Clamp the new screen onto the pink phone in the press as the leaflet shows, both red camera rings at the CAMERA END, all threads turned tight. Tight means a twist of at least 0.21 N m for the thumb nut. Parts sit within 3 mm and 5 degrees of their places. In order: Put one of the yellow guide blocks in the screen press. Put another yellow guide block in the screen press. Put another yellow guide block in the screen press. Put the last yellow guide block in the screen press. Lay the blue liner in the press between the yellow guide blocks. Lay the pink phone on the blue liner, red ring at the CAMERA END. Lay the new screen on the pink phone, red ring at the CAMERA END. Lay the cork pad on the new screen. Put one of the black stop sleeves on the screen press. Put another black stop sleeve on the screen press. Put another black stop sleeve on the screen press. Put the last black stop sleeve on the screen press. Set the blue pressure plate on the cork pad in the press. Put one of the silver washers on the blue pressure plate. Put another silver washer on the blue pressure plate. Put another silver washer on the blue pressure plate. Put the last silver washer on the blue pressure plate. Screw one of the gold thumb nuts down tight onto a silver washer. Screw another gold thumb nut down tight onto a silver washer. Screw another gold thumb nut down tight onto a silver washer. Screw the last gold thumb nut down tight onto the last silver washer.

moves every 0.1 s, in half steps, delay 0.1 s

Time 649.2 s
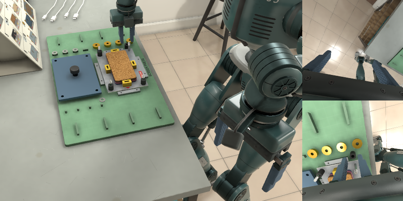C544 R481699535499600500596501529028e517622598 L545634347501600500441500581110e617595361

hold
R499508502
R501520502
R502528501
R500530500
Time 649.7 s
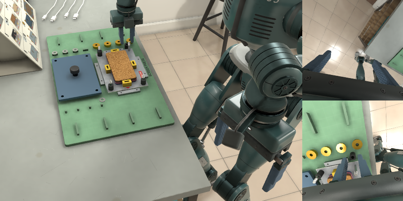C544 R481701535499600500596501529028e516622597 L545634347501600500441500581110e617595361

R500520500
hold
hold
hold
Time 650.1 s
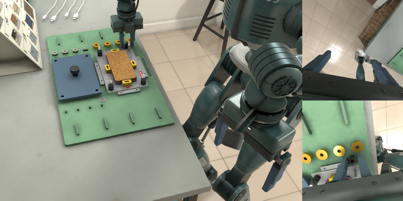C544 R482705535499600500596500529028e515622597 L545634347501600500441500581110e617595361

R498500499500500500472
hold
hold
hold
hold
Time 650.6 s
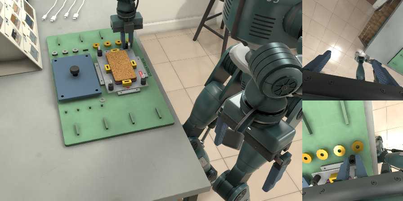C544 R481705535499600500596501529016e515622596 L545634347501600500441500581110e617595361

hold
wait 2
R500480500
R500456500
R500434500
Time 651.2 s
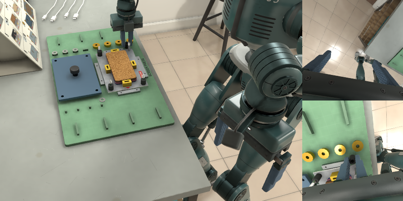C544 R481701535499600500596501529016e516622597 L545634347501600500441500581110e617595361

R501426496
R511448470
R518478447
R515496456
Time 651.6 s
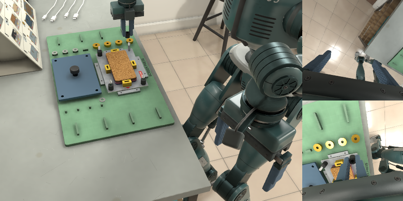C544 R483690531499600500596501529016e518622598 L545634347501600500441500581110e617595361

R506500481
hold
R500500500
hold
R500506500
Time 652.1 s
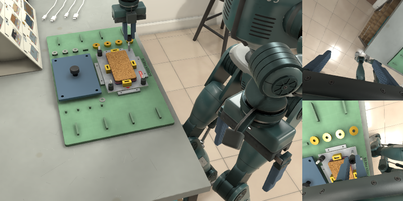C544 R484690527499600500596501529016e512622595 L545634347501600500441500581110e617595361

R500512500
R500514500
R500514500
R500520500
